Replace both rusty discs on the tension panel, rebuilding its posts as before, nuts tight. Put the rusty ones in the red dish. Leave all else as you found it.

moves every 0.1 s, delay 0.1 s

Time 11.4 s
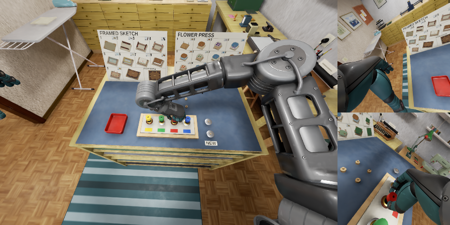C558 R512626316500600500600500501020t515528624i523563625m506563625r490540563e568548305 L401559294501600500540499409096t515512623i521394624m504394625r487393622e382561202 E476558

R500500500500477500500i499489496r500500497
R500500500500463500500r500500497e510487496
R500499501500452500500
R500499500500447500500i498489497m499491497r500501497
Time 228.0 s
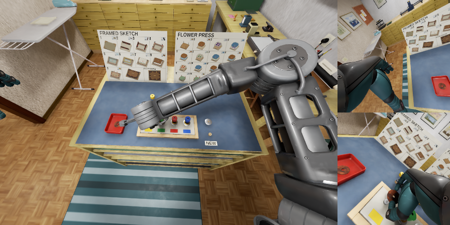C558 R479626318501600500484500599019t517522607i517569608m506544565r490542559e568547304 L401559294501600500540499409096t515512623i521394624m504394625r487393622e382561202 E476558

R478497500500491500500
R468500499500491500500
R460502498500491500500
R456505498500491501500
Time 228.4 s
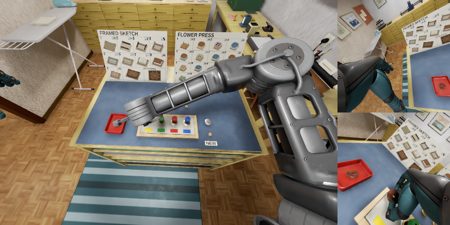C558 R471624318501600500473500596020t517522607i517569608m506545565r490542558e563547304 L401559294501600500540499409096t515512623i521394624m504394625r487393622e382561202 E476558

R455506498500491501500
R455508498500491500500
R455509499500491500500
R458511499500491501500
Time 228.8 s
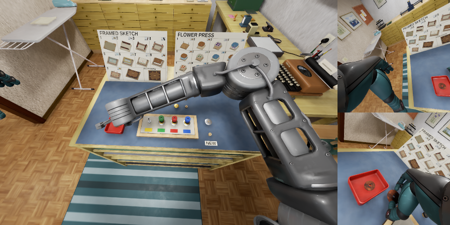C558 R452627318501600500461501592020t517522607i517569608m506545565r490542558e549552302 L401559294500600500540499409096t515512623i521394624m504394625r487393622e382561202 E476558

R464513499500491501500
R473514499501491501500
R483515499501491501500
R492512500500493501500
